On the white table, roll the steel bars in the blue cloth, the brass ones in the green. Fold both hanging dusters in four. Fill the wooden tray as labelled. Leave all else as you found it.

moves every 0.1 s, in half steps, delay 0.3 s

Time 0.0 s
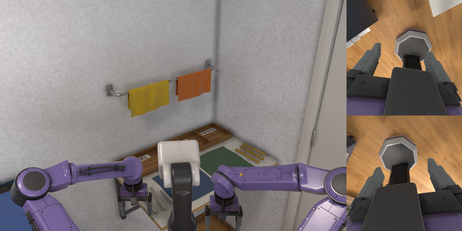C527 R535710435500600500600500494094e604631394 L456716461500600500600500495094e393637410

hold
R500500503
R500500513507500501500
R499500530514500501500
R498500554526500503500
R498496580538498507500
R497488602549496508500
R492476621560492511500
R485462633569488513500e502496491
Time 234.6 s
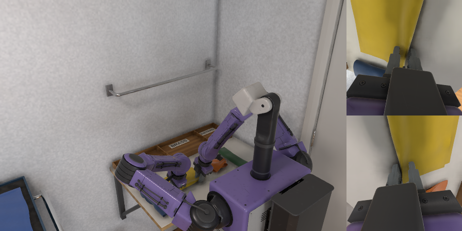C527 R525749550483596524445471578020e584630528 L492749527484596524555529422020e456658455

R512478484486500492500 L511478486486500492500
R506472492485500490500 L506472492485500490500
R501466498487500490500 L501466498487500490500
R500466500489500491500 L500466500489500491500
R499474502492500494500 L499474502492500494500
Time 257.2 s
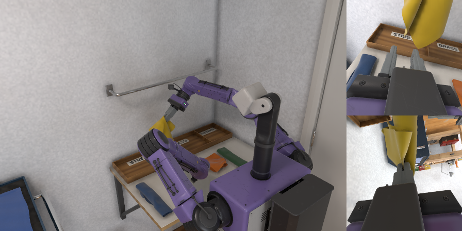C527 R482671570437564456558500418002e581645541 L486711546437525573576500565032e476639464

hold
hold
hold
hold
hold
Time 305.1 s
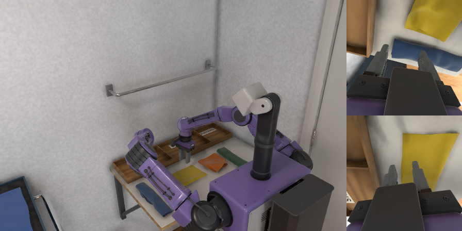C527 R505738575497600497579500438034e571649535 L458732540500600500570500429064e465648460

R471500459503460500500 L486476456498478499500
R468500460501460498500 L486476456498478499500
R467500458502458497500 L486478456500478500500
R465500457502458497500 L486480453500474500500
R463500456503456500500 L487480452500472500500
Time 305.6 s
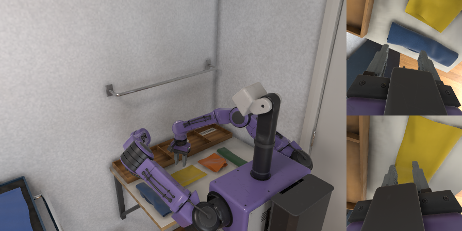C527 R499738566499600499594501465034e567649532 L455727530500600500581500441064e462643452

R463502456501454498500 L488480450498468499500
R463506456501452498500 L488480450498466499500
R463510456501454498500e483528499 L488480450498464499500
R463514456500454500500e486530505 L488482450499464502500
R464516459500458500500e486534505 L490482451499466502500
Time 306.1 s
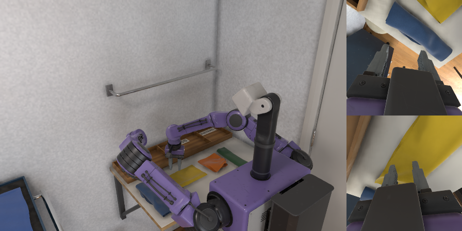C527 R492738558500600500600500493034e563652528 L452723521500600501590500457064e462638443

R467518461498458499500e484536500 L495484455499468502500
R468520462500462497500e483540499 L495486458498470499500
R470520467501464498500e483538499 L494488459498472499500
R471520469500466500500e486538499 L493490464498474499500
R474518472500468500500e485536496 L496492466500476500500
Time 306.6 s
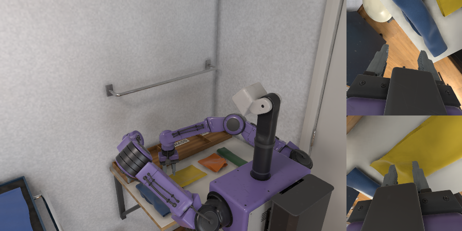C527 R485741550502600500597498524034e560659529 L450719511499600500598501480064e464633434

R475516473500470500500e485534493 L498492468500478500500
R479516476500472500500 L498492470500478500500
R480516477500474500500 L497494472500480500500
R480516480500476500500 L497496475498482499500e503494480
R487512485 L498496483498488499500e500498484
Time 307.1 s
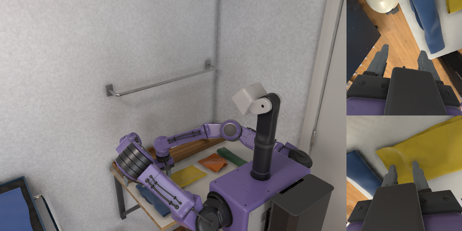C527 R479746543502600501588497548034e556667528 L449717504500600500600500500064e465630428

hold
R497502498500498500500 L500498497
hold
R502500501
hold
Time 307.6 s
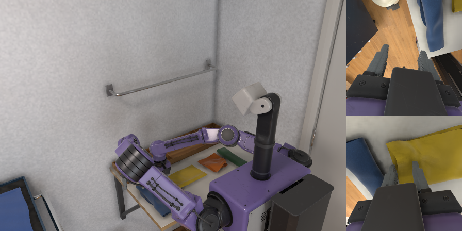C527 R476748540503600501582497557034e554670526 L449717500501600500600499509064e466629425

hold
hold
R500504500
R499508502
R500512500
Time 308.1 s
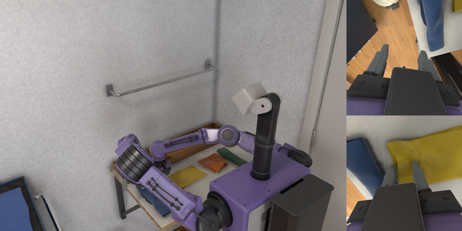C527 R476748540503600501582497557034e554670526 L449717500501600500600499508064e466629425

R500514500
R500514500
R500516500
R500514500
R501512498
